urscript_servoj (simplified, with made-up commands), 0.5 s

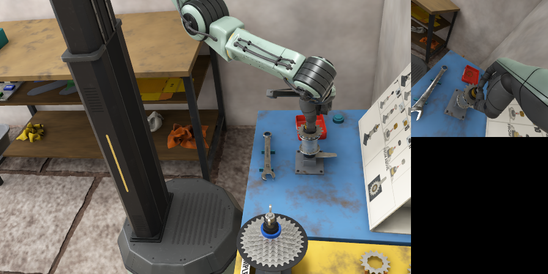R joints 40 36 51 35 -106 -117, 546 -257 964, 1 4 -100, 16 99 4, 2, tips 19 39 128, 25 68 130, 8 53 82, -13 48 74. Torso joints 839. Base. Camera 491 -1178 1679, -20 76 -62, 98 14 -14
servoj([0.6983, 0.6243, 0.8875, 0.6022, -1.8503, -2.0342])
rq_move(251)
set_thumb([0.019, 0.039, 0.128])
set_index([0.025, 0.068, 0.130])
set_middle([0.008, 0.053, 0.082])
set_ring([-0.013, 0.048, 0.074])
set_torso([0.839])
set_base([0.000, 0.000, 0.0000])

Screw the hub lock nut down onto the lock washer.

servoj([0.7638, 0.3342, 1.3631, 0.6789, -1.5508, -1.3491])
rq_move(255)
set_thumb([0.025, 0.059, 0.118])
set_index([0.028, 0.049, 0.119])
set_middle([0.008, 0.053, 0.077])
set_ring([-0.013, 0.049, 0.070])
set_base([0.000, 0.000, -0.0002])
